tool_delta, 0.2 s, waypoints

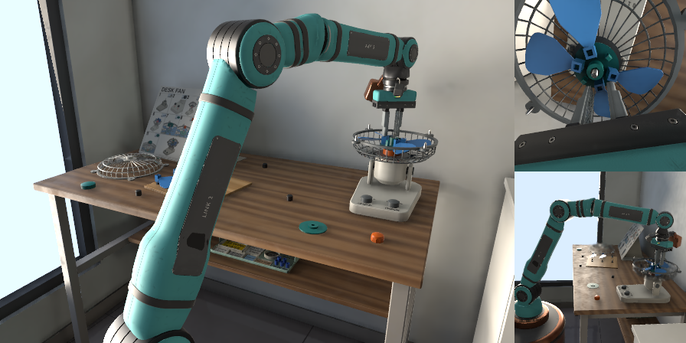R 395 251 1119, 1 100 -1, -100 1 -2, 22. Base. Camera 441, 0 32 95, 100 0 0

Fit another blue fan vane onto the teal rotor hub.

R500500500500500500506 B500500500
